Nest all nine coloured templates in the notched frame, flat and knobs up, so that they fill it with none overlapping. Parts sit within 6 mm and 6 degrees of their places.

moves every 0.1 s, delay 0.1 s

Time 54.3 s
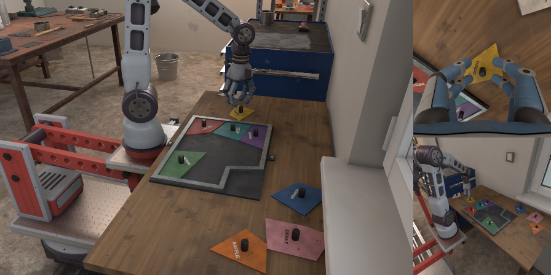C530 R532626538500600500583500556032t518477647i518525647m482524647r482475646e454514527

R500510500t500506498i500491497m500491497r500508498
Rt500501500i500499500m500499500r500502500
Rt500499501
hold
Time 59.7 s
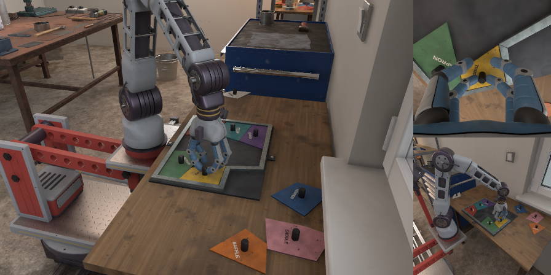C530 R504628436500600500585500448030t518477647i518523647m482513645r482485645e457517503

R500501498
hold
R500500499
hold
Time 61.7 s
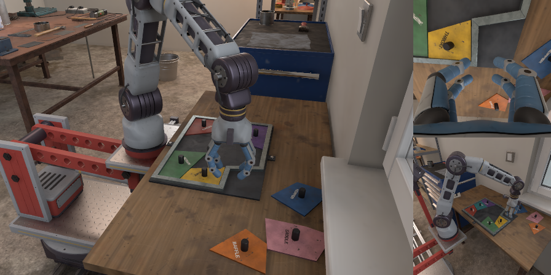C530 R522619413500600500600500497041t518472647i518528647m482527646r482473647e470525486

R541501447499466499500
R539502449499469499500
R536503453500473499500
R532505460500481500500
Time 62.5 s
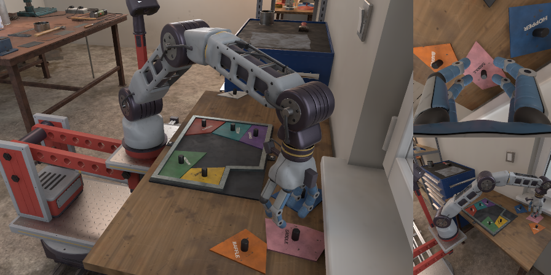C530 R547622382500600500586500551041t518472647i518528647m482527646r482473647e491553458

hold
hold
hold
R501508500t500503500i500498500m500499501r500502500
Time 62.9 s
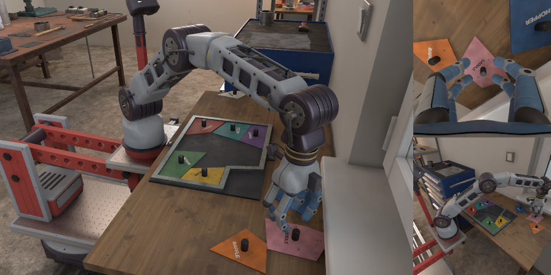C530 R547622382500600500586500551041t518472647i518528647m482527646r482473647e492554458

R502516500t500506500i500494500m500496501r500505500
R502519499m500495500r500505500
R502514499t500503499i500497499r500503499
R501508499t500507498i500491497m500490497r500509497
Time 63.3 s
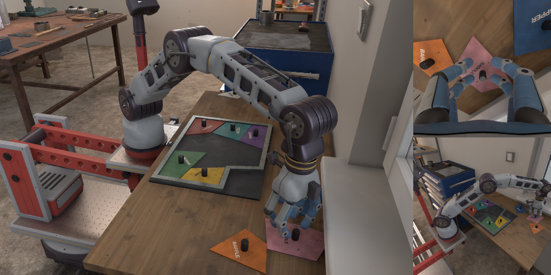C530 R548629381500600500586500551030t518477647i518523647m482523647r482477646e492555457

Rt500501500i500499500m500499500r500501500
hold
Rt500497501
Rt500498500m500497501r500503501
Ri500501500m500492498r500508498
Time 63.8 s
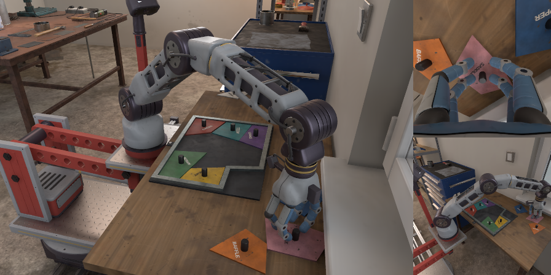C530 R548629381500600500586500551028t518478647i518522647m482521647r482479647e492556457

Rt500499500
Rm500492497r500508497
Rm500492497r500507498
Rr500507497
hold
hold
Rr500506498
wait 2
R501492501
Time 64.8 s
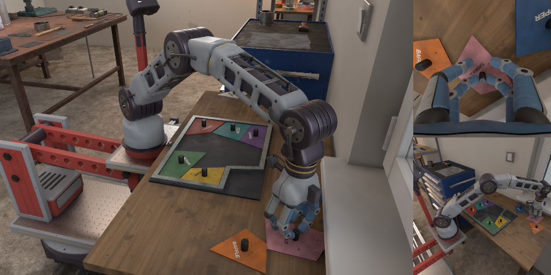C530 R548629381500600500586500551029t518477647i518522647m482514645r482486645e492556457

R500485502500500501500
R497483505
R495486508
R495491507
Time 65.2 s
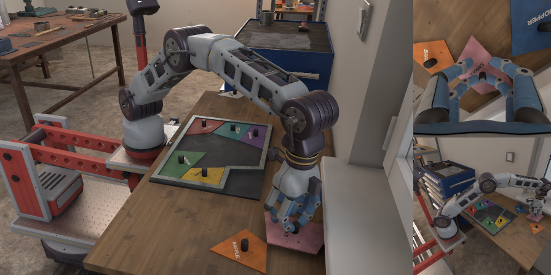C530 R547623383499600500586500551029t518477647i518523647m482514645r482486645e491553459

R498497503
hold
hold
R497496505
R493492511
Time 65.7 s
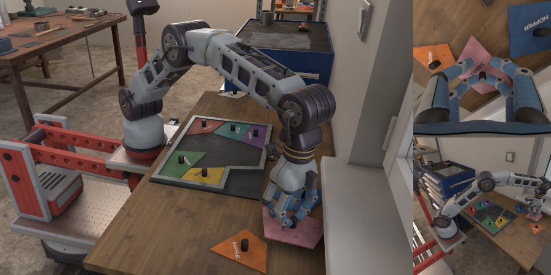C530 R546623384499600500586500551029t518477647i518523647m482514645r482486645e491551460

R487488520499499499500
R484488526500496499500
R483489536500486500500
R485494543500476501500
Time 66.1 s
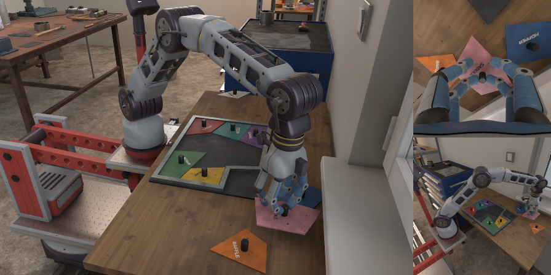C530 R541618393500600500584500555029t518477647i518523647m482514645r482486645e484539469

R486496548500469500500
R486498548501466500500
R487499548501464500500
R489499547500463500500
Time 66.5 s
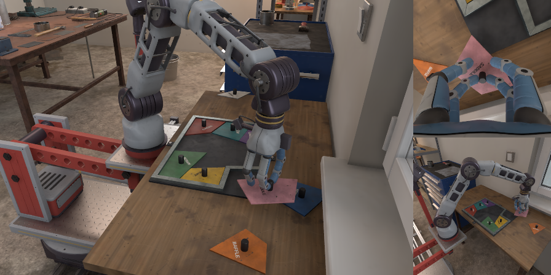C530 R535617413500600500551500586029t518477647i518523647m482514645r482486645e476528484

R490499547500463500500
R490499547500464500500
R490499547501464500500
R492499546501464500500
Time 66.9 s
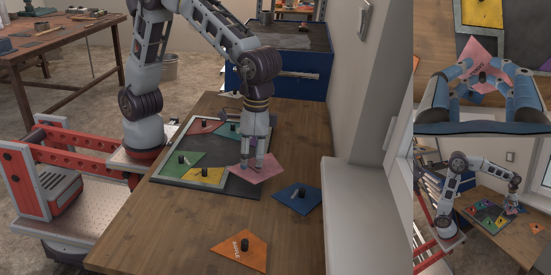C530 R531617432500600499501501600029t518477647i518523647m482514645r482486645e468521498

R493499543501466500500
R494501539500470500500
R495506533500476500500
R497512525501481500500
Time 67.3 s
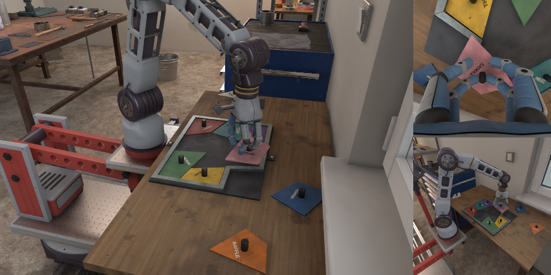C530 R528618450500600499456501590029t518477647i518523647m482514645r482486645e462517508

R498515514501489501500
R499514506
R500508501500499500500
hold
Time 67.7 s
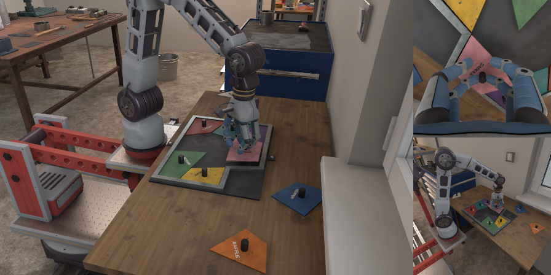C530 R527624455499600500444500583029t518477647i518523647m482514645r482486645e463517508

R500500500
hold
hold
R499502499500501500500
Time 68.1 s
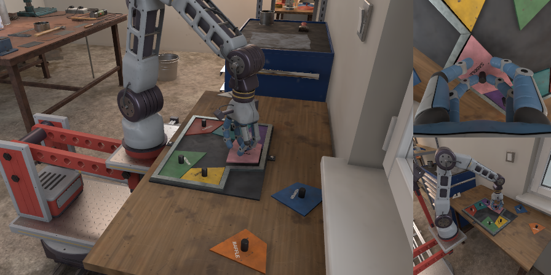C530 R527624455500600500443500582029t518477647i518523647m482514645r482486645e463517508

R499505498500502500500
R499508499
R500509500
R500508500
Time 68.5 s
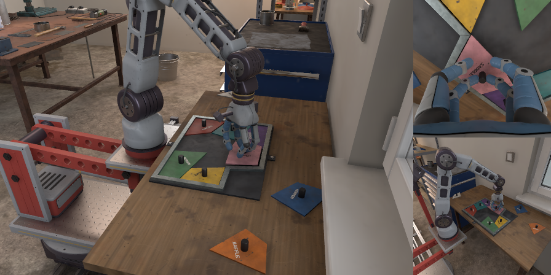C530 R527626455500600500445500583029t518477647i518523647m482514645r482486645e464517507

R501505500
R501502499
R502500499
R502500499
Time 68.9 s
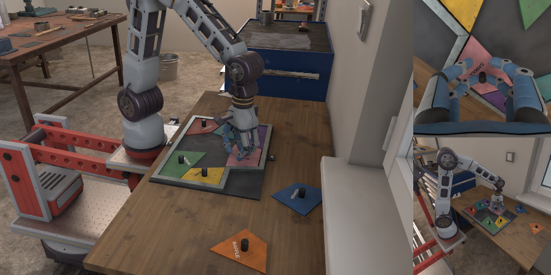C530 R527628454500600500445500583029t518477647i518523647m482514645r482486644e465518506

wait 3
Rm500497499r500503499
Rm500499500r500501500
Rt500499500i500501500m500501500r500499500
hold
R500499500t500498500i500502500m500501500r500499500
R500497500t500498500i500502500m500501500r500499500
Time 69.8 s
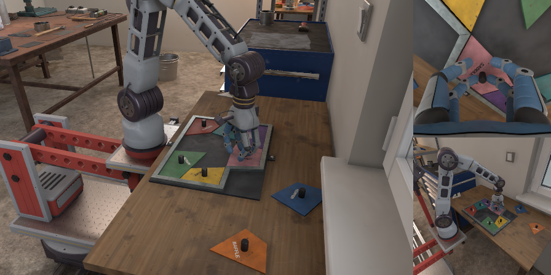C530 R527628454500600500445500583031t518476647i518524647m482516645r482485645e465518506

R500491500t500495500i500505500m500505500r500494500
R501486499501501500500m500510501r500490501
R504481494501507500500t500498500m500510501r500490501
R509481487500514500500i500501500r500493501
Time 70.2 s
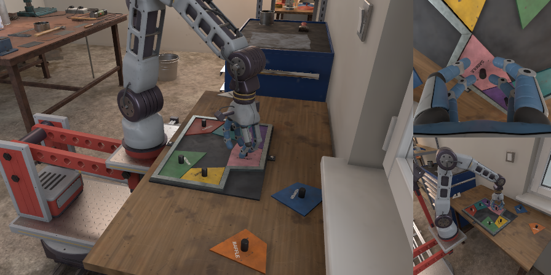C530 R528623453500600500448500586040t518472647i518528647m482524646r482477646e464517507

R515487479500523500500r500496501
R520495472500531500500
R524499468500536500500
R526500467500537500500m500501500r500499500
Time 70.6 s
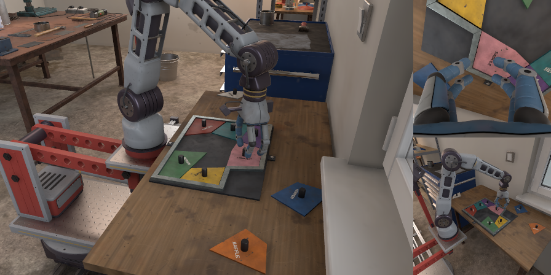C530 R536619443500600500487500599040t518472647i518528647m482527646r482473646e470520500

R527501466500537500500
R528501466499537500500
R528501467499537500500
R527502468500534500500
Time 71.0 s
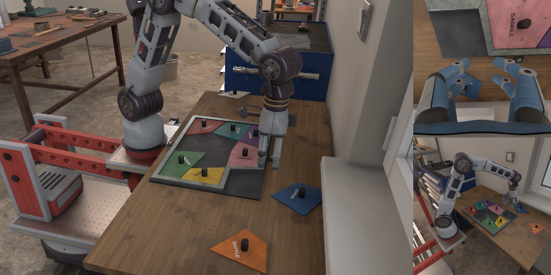C530 R547619429500600500539500592040t518472647i518528647m482528646r482472646e481528489

R526504469500528500500
R524506471500520500500
R518507477499512500500
R511507484499506500500
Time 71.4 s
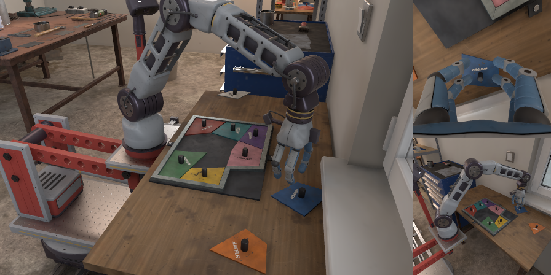C530 R557621417500600501565500576040t518472647i518528647m482528646r482472646e490537480

R505504492
hold
hold
hold
hold
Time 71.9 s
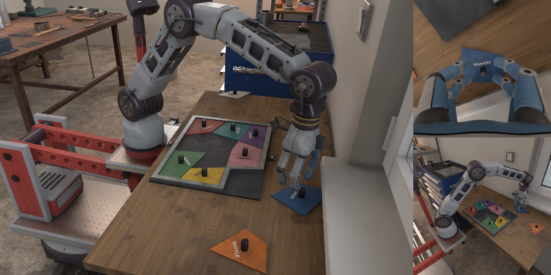C530 R558622415500600500567500574040t518472647i518528647m482528646r482472646e492538478

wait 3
R501499501
hold
R500500500
hold
R500505500t500504500i500496500m500497500r500503500
